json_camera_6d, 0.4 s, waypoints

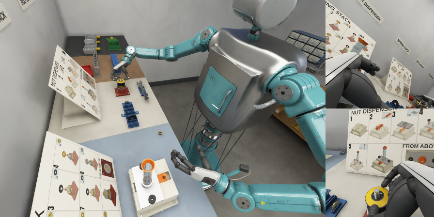R -274 -177 950, 18 98 1, -93 17 -32, 28, tips 17 18 107, 16 76 108, 6 45 64. L 94 160 552, -40 -62 68, 88 -4 47, 96, tips 15 12 123, 21 -106 124, 4 -106 125. Base. Camera 641, 10 -72 -69
{"right": {"position": [-0.274, -0.177, 0.950], "rotation": [0.314, -0.047, -0.948, -0.932, 0.174, -0.317], "gripper": 0.028, "thumb": [0.017, 0.018, 0.107], "index": [0.016, 0.076, 0.108], "middle": [0.006, 0.045, 0.064]}, "left": {"position": [0.094, 0.160, 0.552], "rotation": [0.265, -0.782, -0.563, 0.879, -0.044, 0.475], "gripper": 0.096, "thumb": [0.015, 0.012, 0.123], "index": [0.021, -0.106, 0.124], "middle": [0.004, -0.106, 0.125]}, "base": [0.000, 0.000, 0.000]}

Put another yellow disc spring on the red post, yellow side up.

{"right": {"position": [-0.274, -0.173, 0.954], "rotation": [0.327, -0.069, -0.943, -0.930, 0.156, -0.334], "gripper": 0.012, "thumb": [0.016, 0.021, 0.106], "index": [0.017, 0.071, 0.107], "middle": [0.006, 0.045, 0.064]}, "left": {"position": [0.094, 0.160, 0.552], "rotation": [0.265, -0.782, -0.563, 0.879, -0.044, 0.475], "gripper": 0.096, "thumb": [0.015, 0.012, 0.123], "index": [0.021, -0.106, 0.124], "middle": [0.004, -0.106, 0.125]}, "base": [0.000, 0.000, 0.000]}
